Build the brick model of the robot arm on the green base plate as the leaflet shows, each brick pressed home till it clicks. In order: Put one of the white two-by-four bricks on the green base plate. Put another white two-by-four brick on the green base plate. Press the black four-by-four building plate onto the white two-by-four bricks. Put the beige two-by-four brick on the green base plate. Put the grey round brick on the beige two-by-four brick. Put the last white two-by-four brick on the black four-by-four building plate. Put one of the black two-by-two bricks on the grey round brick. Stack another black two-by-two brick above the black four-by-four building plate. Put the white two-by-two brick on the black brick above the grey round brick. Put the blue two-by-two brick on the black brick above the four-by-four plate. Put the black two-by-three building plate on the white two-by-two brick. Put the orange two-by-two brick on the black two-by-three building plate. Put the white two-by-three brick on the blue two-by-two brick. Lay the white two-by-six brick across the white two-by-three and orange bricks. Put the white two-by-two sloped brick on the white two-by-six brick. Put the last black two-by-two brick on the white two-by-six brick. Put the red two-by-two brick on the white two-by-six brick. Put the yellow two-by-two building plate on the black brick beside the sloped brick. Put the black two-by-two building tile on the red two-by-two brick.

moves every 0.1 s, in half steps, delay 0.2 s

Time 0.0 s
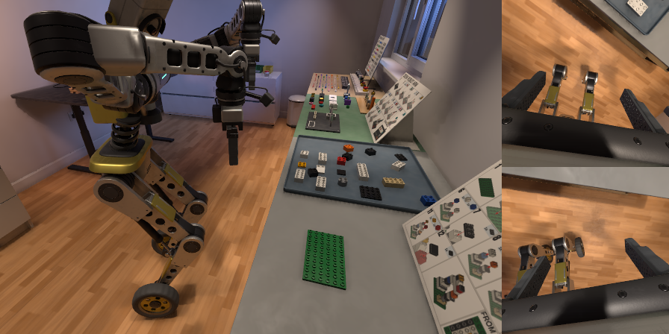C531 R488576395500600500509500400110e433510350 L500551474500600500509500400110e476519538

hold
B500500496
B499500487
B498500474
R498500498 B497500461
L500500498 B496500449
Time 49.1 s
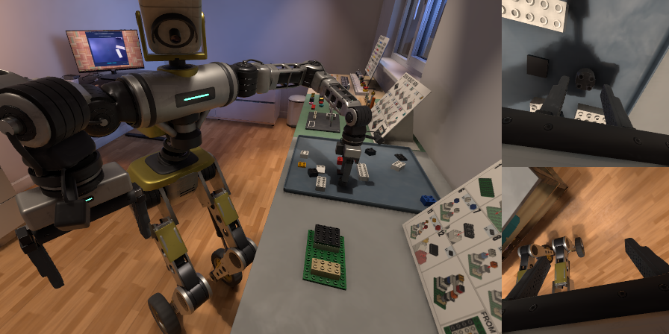C531 R447576313500600500429500429110e376510327 L582619435500600500476500403048e557546500

L500532500
L500520500
L500510502
hold
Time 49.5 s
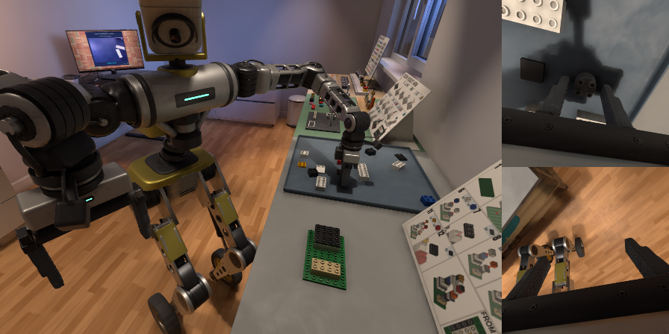C531 R447576313500600500429500429110e376510327 L582625435500600500476500403048e558547498

L500500500
L500500500500500500472
hold
hold
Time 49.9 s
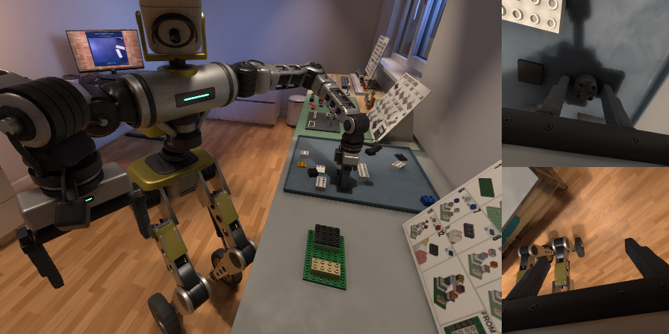C531 R447576313500600500429500429110e376510327 L582626435500600500476500403040e558547498

hold
L500496500
L500484500
L500468498
L500458500
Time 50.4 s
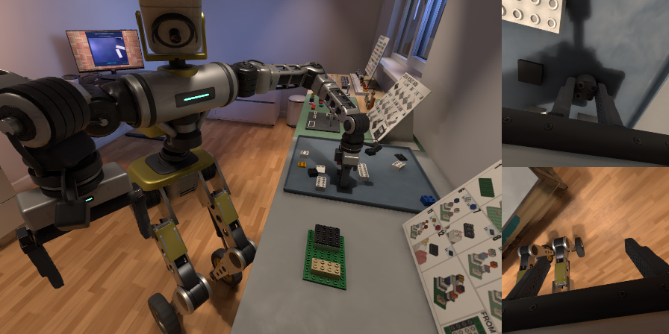C531 R447576313500600500429500429110e376510327 L582625435500600500476500403031e557547499

L500456500
L500470500
hold
hold
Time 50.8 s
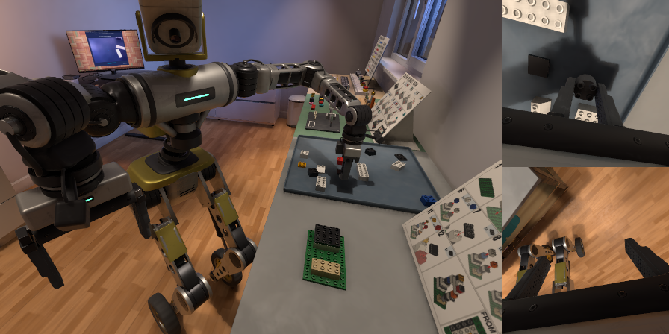C531 R447576313500600500429500429110e376510327 L583616435500600500476500403031e556546500

hold
L492482485
L484466466e514490482
L473470435e526490459
